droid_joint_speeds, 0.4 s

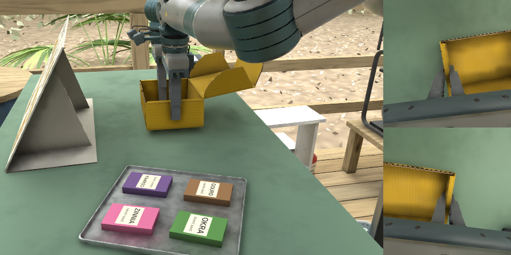R joints 64 14 -78 68 66 -85 34, 680 -51 24, -1 4 -100, 32 -95 -4, 9. L joints 63 33 -79 96 68 -87 80, 602 157 55, 1 -3 -100, 32 -95 3, 13. Torso joints 788. Base. Camera 440 1044 434, 12 -90 -42, -99 -14 1

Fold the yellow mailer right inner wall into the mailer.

[0.00, 0.00, 0.00, -0.02, 0.00, 0.01, -0.01, 0.97, -0.07, -0.01, 0.00, -0.07, -0.04, 0.10, -0.06, 0.95, 0.000, 0.000, 0.000, 0.000]
